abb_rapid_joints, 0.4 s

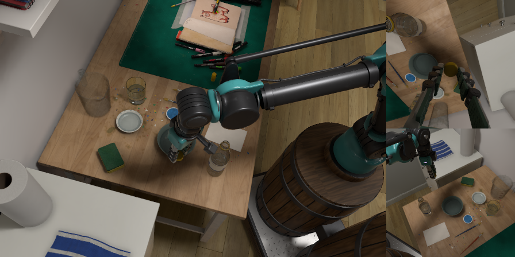R joints -83 27 103 -2 87 -121, 303 659 989, 4 5 -100, -41 91 3, 30. Camera -72 840 1873, 44 -24 -87, -31 -95 11
MoveAbsJ [-83.0,27.3,103.2,-1.7,86.8,-121.3], vmax, fine, tool0;
g_MoveTo 30.3;

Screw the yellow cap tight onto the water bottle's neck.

MoveAbsJ [-82.7,15.0,105.1,-3.6,82.1,-138.0], vmax, fine, tool0;
g_MoveTo 0.0;
